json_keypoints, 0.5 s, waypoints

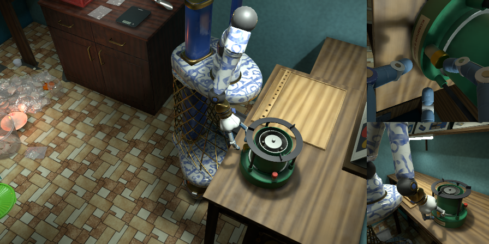R 381 -211 114, 55 11 -83, 83 9 56, 48, tips 0 -32 146, 28 16 147, -28 16 147. Base. Camera 945 -970 1340, -51 40 -76, 62 78 0
{"arm": {"points": [315.6, -224.6, 214.0, 353.0, -214.1, 95.5, 409.2, -208.0, 133.3], "thumb": [0.0, -32.1, 146.2], "index": [27.8, 16.0, 146.7], "middle": [-27.7, 15.8, 146.6]}, "base": [0.0, 0.0, 0.000]}

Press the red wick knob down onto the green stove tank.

{"arm": {"points": [381.7, -320.7, 225.9, 376.2, -264.5, 104.3, 477.0, -323.1, 131.6], "thumb": [0.0, -57.9, 146.5], "index": [49.8, 28.7, 146.9], "middle": [-50.0, 29.0, 146.8]}, "base": [-0.1, -0.1, 0.000]}
